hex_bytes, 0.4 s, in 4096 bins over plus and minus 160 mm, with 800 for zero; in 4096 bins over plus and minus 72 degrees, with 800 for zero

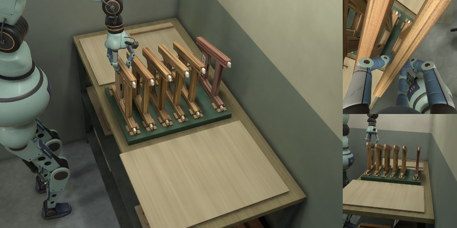R -123 1060 1253, 11 97 -21, -92 2 -38, 18, tips 0 -24 146, 6 12 141, -5 12 141. Base. Camera 1315, 5 72 69, 100 -7 0

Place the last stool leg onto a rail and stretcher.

8258197FC7F17FB7F8AE18006BC8309378A68646BE8A6863800800800
